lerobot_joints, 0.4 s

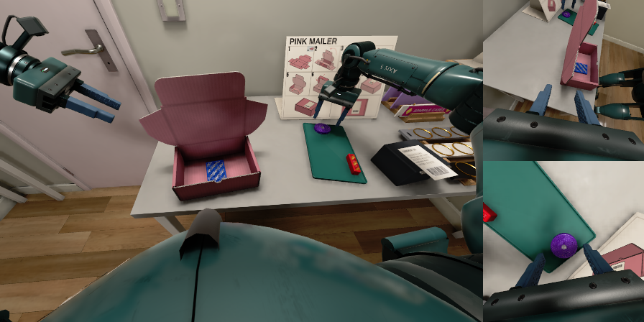R joints 94 52 -97 63 -86 87 -122, 556 -426 60, 1 0 -100, 74 67 1, 74. L joints 104 61 -94 88 137 -77 -63, 489 225 210, 2 -72 -70, -100 -3 0, 45. Torso joints 294. Base. Head -10 49. Camera 106 -14 418, 64 -12 -76, -18 -98 0
{"right_j1.pos": 93.8, "right_j2.pos": 52.1, "right_j3.pos": -97.0, "right_j4.pos": 62.8, "right_j5.pos": -86.1, "right_j6.pos": 87.1, "right_j7.pos": -121.7, "right_grip.pos": 67, "left_j1.pos": 103.8, "left_j2.pos": 61.2, "left_j3.pos": -93.7, "left_j4.pos": 87.8, "left_j5.pos": 136.9, "left_j6.pos": -76.6, "left_j7.pos": -63.3, "left_grip.pos": 41, "t1.pos": 294.1, "forward.pos": 0.0, "left.pos": 0.0, "turn_left.pos": 0.0, "pan.pos": -10.4, "tilt.pos": 49.4}

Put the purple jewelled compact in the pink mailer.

{"right_j1.pos": 92.6, "right_j2.pos": 51.9, "right_j3.pos": -96.9, "right_j4.pos": 62.5, "right_j5.pos": -86.3, "right_j6.pos": 86.0, "right_j7.pos": -128.3, "right_grip.pos": 70, "left_j1.pos": 103.7, "left_j2.pos": 61.2, "left_j3.pos": -93.7, "left_j4.pos": 87.8, "left_j5.pos": 136.9, "left_j6.pos": -76.6, "left_j7.pos": -63.3, "left_grip.pos": 41, "t1.pos": 294.0, "forward.pos": -0.1, "left.pos": 0.0, "turn_left.pos": 0.0, "pan.pos": -10.4, "tilt.pos": 49.4}
